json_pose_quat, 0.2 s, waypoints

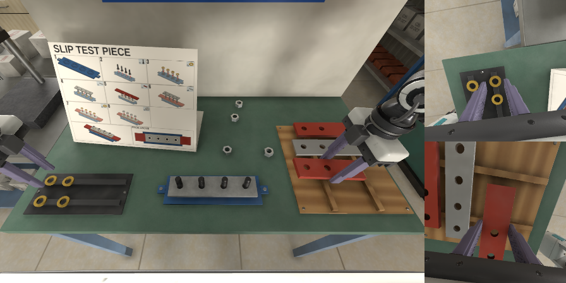R 394 -328 856, 0 10 -99, -100 -2 0, 58. L 377 463 849, 0 0 -100, 100 -1 0, 40. Base. Head 0 53. Camera 145 -1 1304, 61 0 -80, 0 -100 0
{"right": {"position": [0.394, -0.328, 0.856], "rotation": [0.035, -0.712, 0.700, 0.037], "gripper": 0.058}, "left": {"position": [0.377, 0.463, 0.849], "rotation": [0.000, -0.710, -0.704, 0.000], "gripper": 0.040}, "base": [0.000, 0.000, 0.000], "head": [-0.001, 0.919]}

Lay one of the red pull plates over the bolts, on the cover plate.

{"right": {"position": [0.385, -0.277, 0.878], "rotation": [0.029, -0.709, 0.704, 0.031], "gripper": 0.048}}
